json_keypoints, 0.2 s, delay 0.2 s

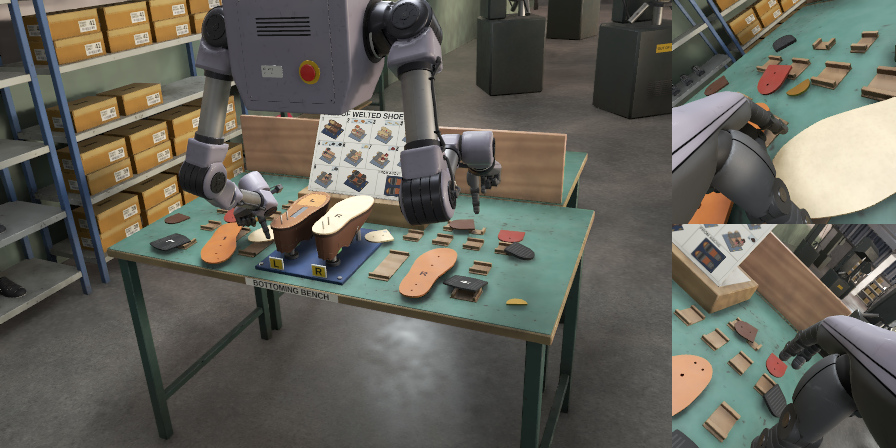R 306 -290 220, 16 0 -99, 97 18 16, 83, tips 15 -2 125, 25 96 126, 5 96 125, -11 40 66, -27 38 59. L 318 417 28, 17 -7 -98, -46 -89 -2, 69, tips 15 12 123, 25 -100 126, 5 -43 74, -11 -40 66, -27 -38 59. Base. Camera -1195 -690 837, 80 44 -40, 45 -89 -7
{"right": {"points": [287.0, -289.5, 338.5, 255.9, -299.3, 212.0, 356.2, -280.4, 228.1], "thumb": [14.8, -2.4, 124.7], "index": [25.0, 95.7, 125.7], "middle": [5.0, 96.1, 125.4], "ring": [-11.3, 40.0, 65.6], "little": [-27.1, 37.8, 59.4]}, "left": {"points": [297.2, 425.3, 146.1, 297.3, 377.5, 27.5, 338.6, 456.1, 29.0], "thumb": [14.7, 11.9, 123.1], "index": [25.4, -100.4, 126.0], "middle": [5.0, -43.4, 74.2], "ring": [-11.3, -40.1, 66.1], "little": [-27.0, -37.6, 59.3]}, "base": [0.0, 0.0, 0.000]}

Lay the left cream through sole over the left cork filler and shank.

{"right": {"points": [287.3, -289.1, 338.4, 256.3, -298.8, 211.9, 356.4, -280.0, 227.9], "thumb": [14.9, -2.2, 124.6], "index": [25.0, 95.5, 125.6], "middle": [5.0, 95.9, 125.4], "ring": [-11.5, 40.2, 65.3], "little": [-26.9, 37.8, 59.5]}, "left": {"points": [301.6, 423.3, 124.4, 301.7, 375.2, 5.7, 343.2, 454.2, 7.3], "thumb": [14.8, 11.8, 123.1], "index": [26.2, -103.9, 125.0], "middle": [5.0, -43.3, 73.9], "ring": [-11.3, -39.3, 65.8], "little": [-27.1, -37.0, 59.4]}}
